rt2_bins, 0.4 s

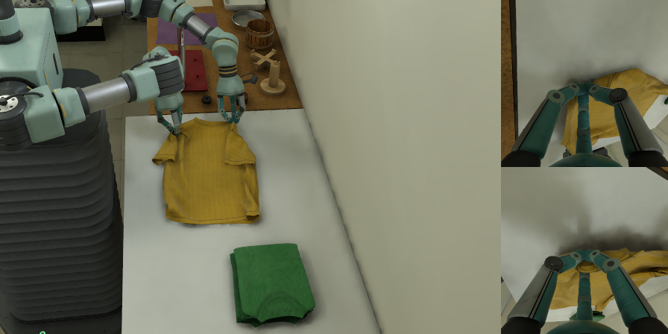R 407 150 840, 15 -16 -97, 96 -20 19, 0, tips 0 -6 148, 4 3 149, -10 6 148. L 603 179 845, 10 -37 -92, 73 -60 32, 0, tips 0 8 147, 3 -2 146, -6 -6 146. Base. Camera 374 -1165 1995, 15 69 -71, 99 -15 6

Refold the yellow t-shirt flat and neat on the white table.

0 130 128 118 127 130 130 217 128 128 128 128 128 128 128 128 128 130 130 118 130 131 130 233 128 128 128 128 128 128 128 128 128 128 128 128
